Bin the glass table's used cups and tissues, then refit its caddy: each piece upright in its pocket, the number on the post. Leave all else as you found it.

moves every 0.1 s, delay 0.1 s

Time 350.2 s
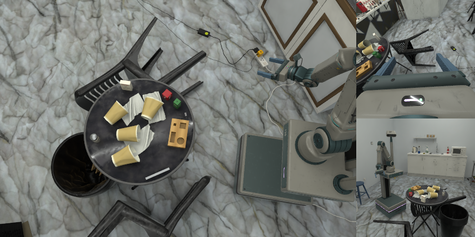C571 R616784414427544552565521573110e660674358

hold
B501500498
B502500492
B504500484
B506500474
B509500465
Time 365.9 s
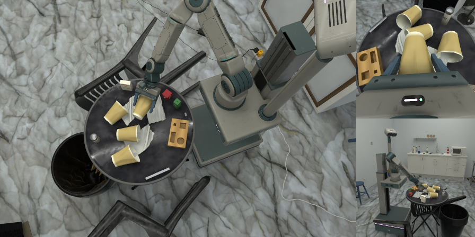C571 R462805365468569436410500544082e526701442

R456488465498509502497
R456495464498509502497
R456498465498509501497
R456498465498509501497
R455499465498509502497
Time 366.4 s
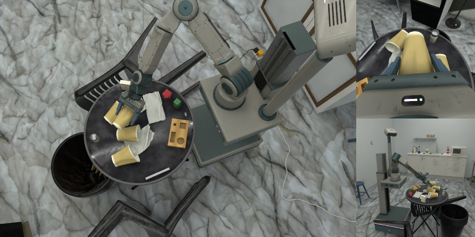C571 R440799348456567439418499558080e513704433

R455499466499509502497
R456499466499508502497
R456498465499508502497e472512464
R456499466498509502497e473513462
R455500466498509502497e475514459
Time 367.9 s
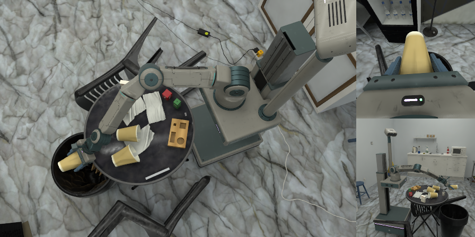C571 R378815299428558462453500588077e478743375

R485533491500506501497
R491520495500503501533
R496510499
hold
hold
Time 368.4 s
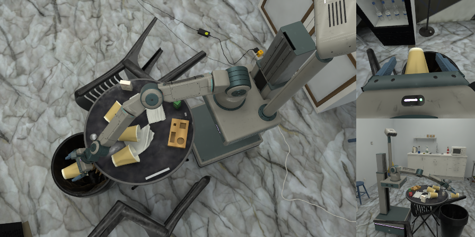C571 R371829294424556467460500592110e478760363

hold
hold
hold
hold
hold
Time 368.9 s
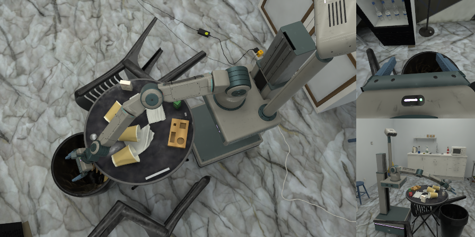C571 R371829294424556467460500592110e478760363

hold
R506493502
R515486504500500499500
R530482508501500498500
R543484510502500496500
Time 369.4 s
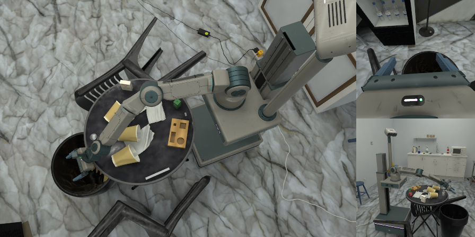C571 R373827295424556467460500592110e477756367

R551485512502499495500
R553485512502499495500
R554487512503499495500
R554487511503499495500e508469526
R554487512502498494500
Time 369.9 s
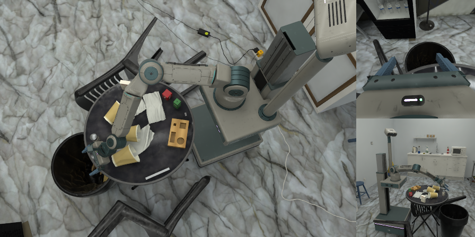C571 R398819301428562468460500591110e479738384

R554487513502498494500
R554486513503499495500
R554486512503499495500
R554487512502499495500
R552487512502499494500
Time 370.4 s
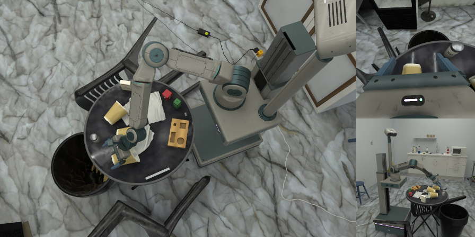C571 R425812307434569470458500591110e484722394

R547489510502499495500
R538490508502499496500
R526494506e508488505
R514497503501500498500e504494503
R506500501
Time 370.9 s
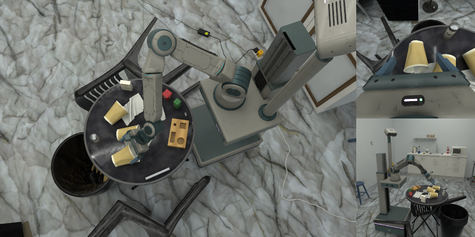C571 R446807312440574471456500590110e491711399

R501500500
hold
hold
hold
R497506499500501500500
R494514498500502500500
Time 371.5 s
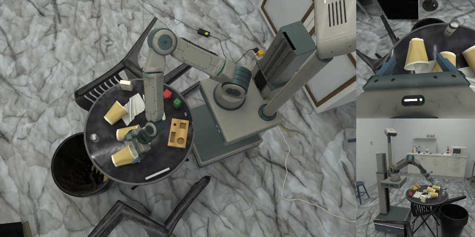C571 R447807313440575471457500590110e491710399

R489525496500504500500
R486532495500505500500
R485534495500504500500
R488530496500503500500
R491523497
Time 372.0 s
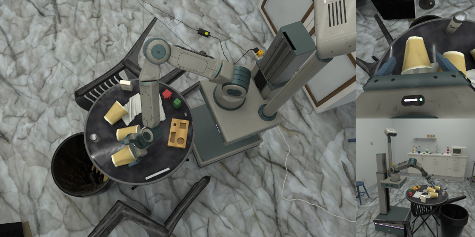C571 R442819311439575475462500592110e485721394

R494517498
R496510499
hold
hold
R501499500500500499497
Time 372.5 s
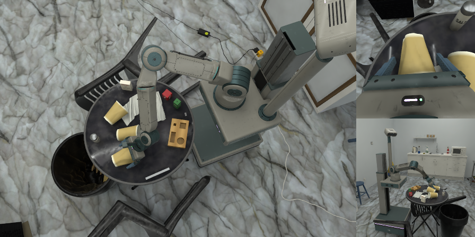C571 R439827310438575476463500593110e482728392

hold
R500500500500500500497
hold
R500500500500500500497
hold
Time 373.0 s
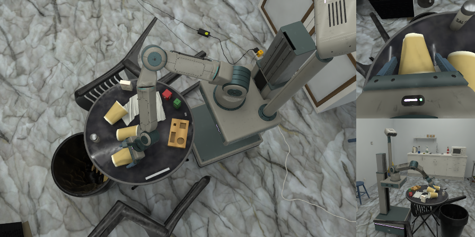C571 R439827310439575476463500593104e482728392

R500499500500500500497
R500500500
R500500500500500500497
hold
R500500500500500500497
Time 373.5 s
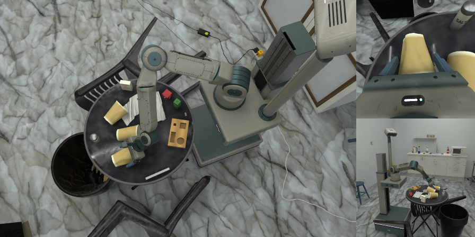C571 R439826310439575476463500593095e482728392

hold
R500500500500500500497
hold
R500500500500500500497
hold
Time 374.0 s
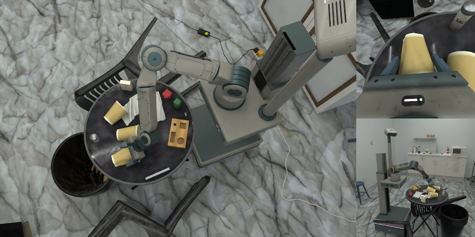C571 R439826310439575476463500593089e482728392

R500500500500500500497
hold
R500500500500500500497
hold
R500500500500500500497
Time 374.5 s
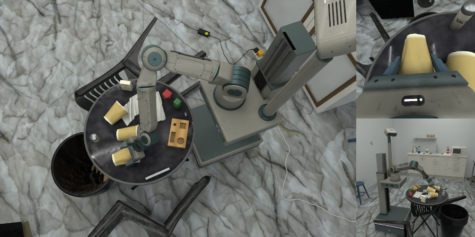C571 R439826310439575476463500593081e482728392

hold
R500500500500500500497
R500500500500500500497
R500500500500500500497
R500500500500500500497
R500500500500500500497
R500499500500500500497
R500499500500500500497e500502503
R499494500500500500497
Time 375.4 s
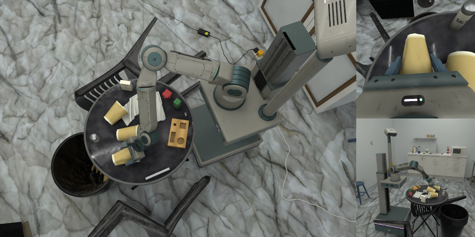C571 R439826310439575476463500593076e482728392

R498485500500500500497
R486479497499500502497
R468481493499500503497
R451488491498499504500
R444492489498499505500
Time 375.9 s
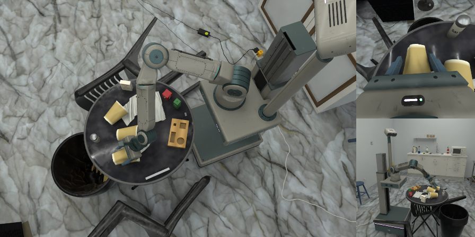C571 R433820308437574475463500593074e483725392

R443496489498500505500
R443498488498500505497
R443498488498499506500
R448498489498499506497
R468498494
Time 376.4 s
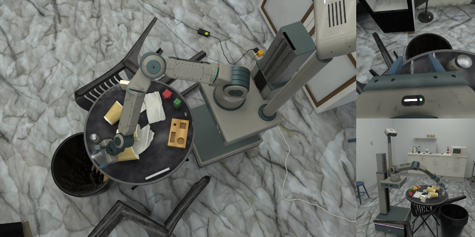C571 R404817302432567472462500593068e480731384

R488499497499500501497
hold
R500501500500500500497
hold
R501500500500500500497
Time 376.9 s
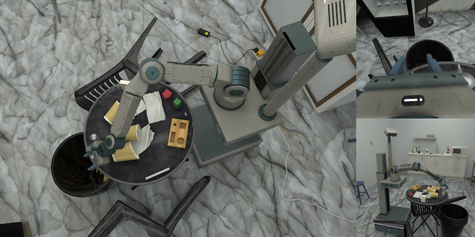C571 R396817301430565471462500592060e479735381

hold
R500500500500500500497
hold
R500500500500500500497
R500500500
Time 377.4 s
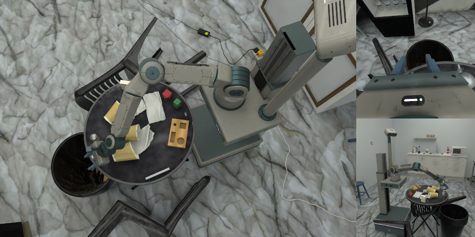C571 R396817301430565471462500592054e479735381

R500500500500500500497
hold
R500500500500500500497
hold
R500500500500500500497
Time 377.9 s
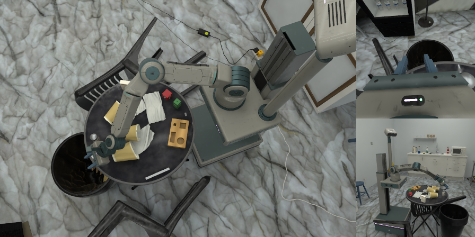C571 R396817301430565471462500592045e479735380

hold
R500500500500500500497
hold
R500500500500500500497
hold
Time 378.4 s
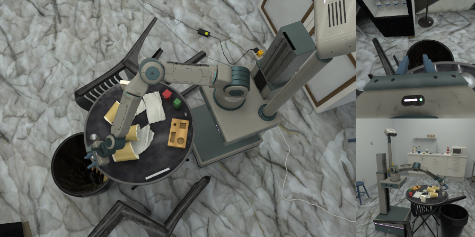C571 R396817301430565471462500592039e479735380

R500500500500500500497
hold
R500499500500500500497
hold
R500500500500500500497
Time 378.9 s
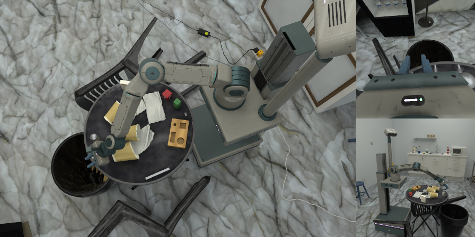C571 R396817301430565471462500592030e479735380

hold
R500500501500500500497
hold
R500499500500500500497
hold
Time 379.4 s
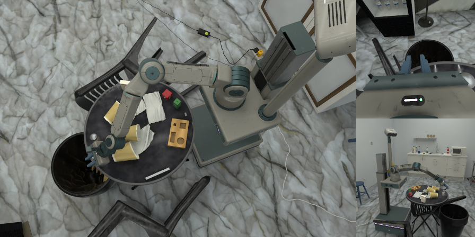C571 R396817301430565471462500592024e479735381

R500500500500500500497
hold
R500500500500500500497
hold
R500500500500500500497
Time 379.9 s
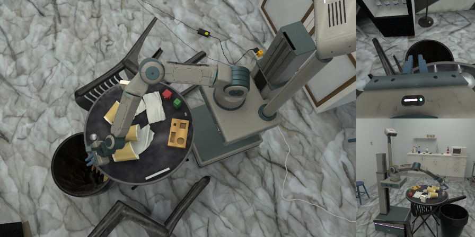C571 R396817301430565471462500592015e479735380

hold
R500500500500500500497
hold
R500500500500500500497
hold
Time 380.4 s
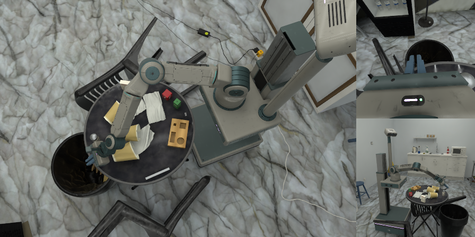C571 R396817301430565471462500592007e479735380

R501499501500500500540
R507494502500500499540
R515487505501500498540
R531485510502501495540
R545487514503502492540
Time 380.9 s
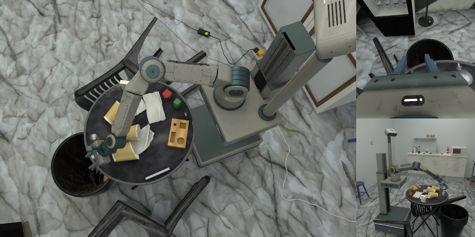C571 R399815302431566471462500592049e480731382

R554489516503503490515
R556489517504503489500
R556490517504503489500e517466512
R556490517504502489500e518468512
R551491515504502490500e517472509
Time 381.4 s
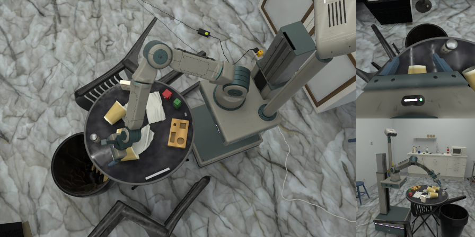C571 R424809310441578478466500594092e488714388

R543492514504502491500
R529495509502501494500
R517498506501501496500
R508499502
hold
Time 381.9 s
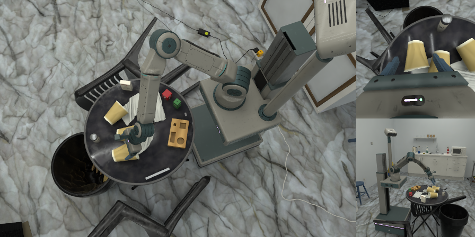C571 R442806316450585483469500595092e494703392

hold
hold
hold
R497508499
R494516498
R490529496
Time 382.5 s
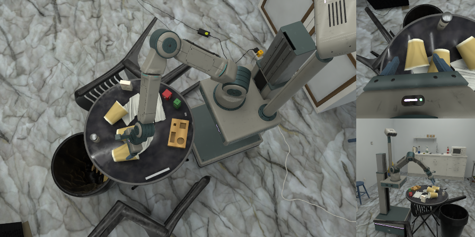C571 R443806316450585484469500595092e494704391

R487536496501500500500e481531493
R487538496
R489533497
R493525498
R495519499
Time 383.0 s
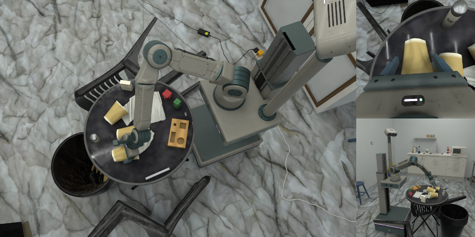C571 R437822314451586485469499595092e486717388

R497511500
hold
hold
R501500500500500500497
hold
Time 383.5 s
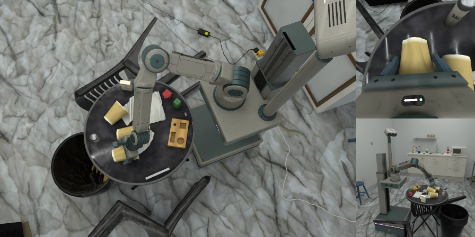C571 R436827313451586484469499595092e484721387

R500500500500500500497
hold
R500500500500500500497
hold
R500500500500500500497
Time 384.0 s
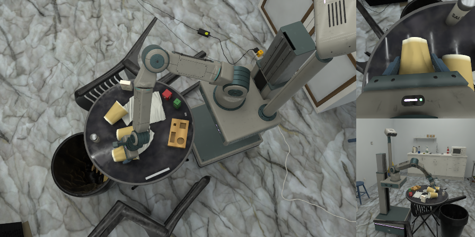C571 R436827313451586484469499595083e484721387

hold
R500500500500500500497
R500500500500500500497
R500500500500500500497
R500500500500500500497
R500500500500500500497
R500500500500500500497
R499494499500500500497
R497484499500500500497
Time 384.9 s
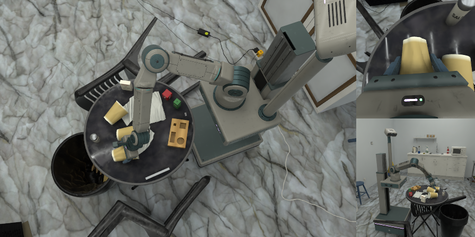C571 R436828313451586484469499595079e484721387

R486478496499499502497
R467480492498499505497e500500499
R452487487497499507497e494513495
R444493485497499508497
R443495484496498509497
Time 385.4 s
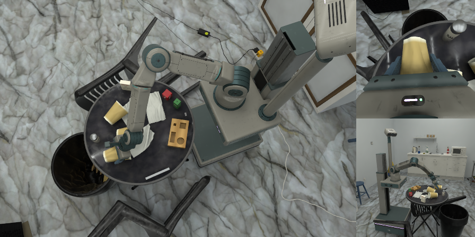C571 R424820310446582482468500595076e484720386

R442497485496498509497
R442497485496498509497
R442497485497499509497
R442497485497499510497
R443498485496498510497
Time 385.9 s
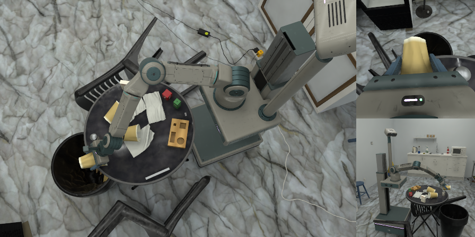C571 R395818302436573476465500594074e480733377

R446505486496498510497
R452518488496498511497
R466527491496499510497
R482528495497499508497
R494519498498499505537
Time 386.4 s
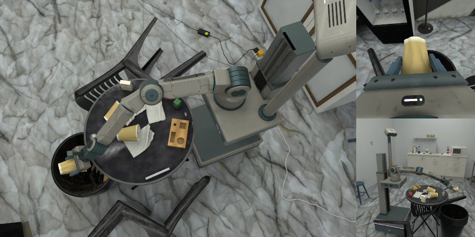C571 R371823296426559469462500593073e478754364

R499510499
hold
hold
R500501500
hold
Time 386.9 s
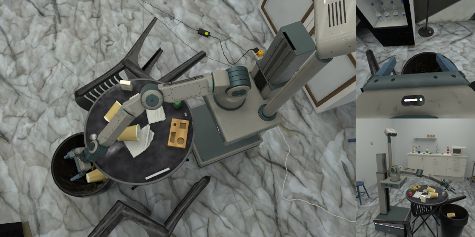C571 R369828295423556468461500592110e478760362

hold
hold
hold
hold
hold
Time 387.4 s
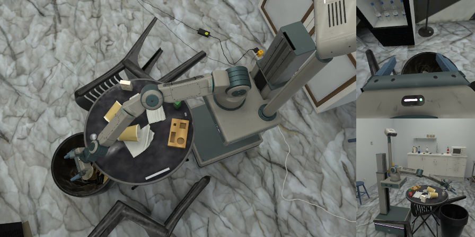C571 R369828295424556468461500592110e478760362

hold
hold
hold
R504491502
R509480505500501500500
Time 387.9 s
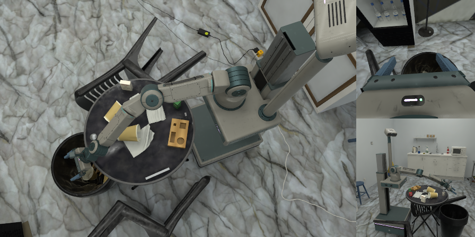C571 R369828295424556468461500592110e478760362

R517467510500503499500e497467529
R525462513501505498500e500458531
R535466518501505498500e502456535
R543476522501505498500
R547485525500506497500
